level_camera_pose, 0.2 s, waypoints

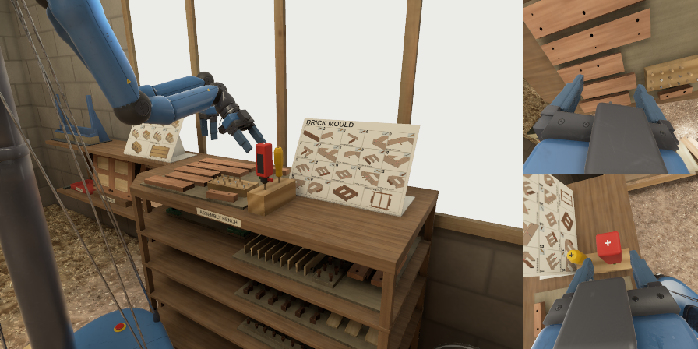R -30 238 1081, 56 73 -40, -58 0 -81, 68. L -233 263 1428, 0 100 0, 51 0 -86, 94. Base. Camera 455, -1 30 95, 100 3 0
R493559520556573460442500419068 L442566607500600500551500414094 B500500500

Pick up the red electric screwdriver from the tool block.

R493560520556573460442500419068
